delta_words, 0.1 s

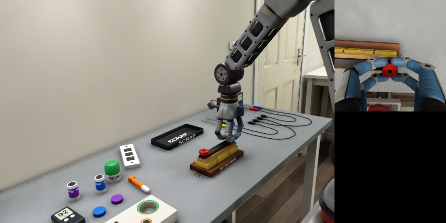R 201 423 924, 1 100 0, 66 0 75, 6, tips 18 -12 128, 18 10 129, -18 9 128, -18 -10 129. Base. Camera 483, -2 30 95, 100 7 0

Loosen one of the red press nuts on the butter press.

R up 1 ccw 28 close 2t500500500i500498499m500499499r500502499 B500500500
